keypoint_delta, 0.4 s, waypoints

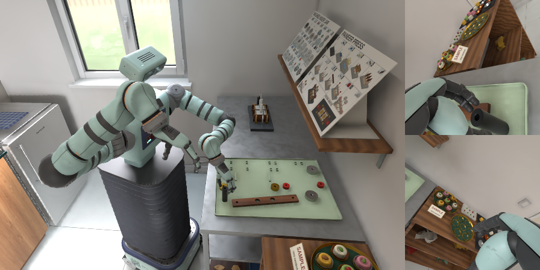R -76 437 510, 0 100 0, 90 0 -44, 81, tips 13 -10 103, 18 89 104, 3 90 105. L 62 794 748, 0 100 0, -70 0 71, 38, tips 12 -14 105, 20 -64 105, 5 -65 106. Base. Camera 874, -2 57 82, 100 4 0

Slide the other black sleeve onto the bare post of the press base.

R500500500 L500504500503501497497501503t500496500i500503500m500503500 B500500500
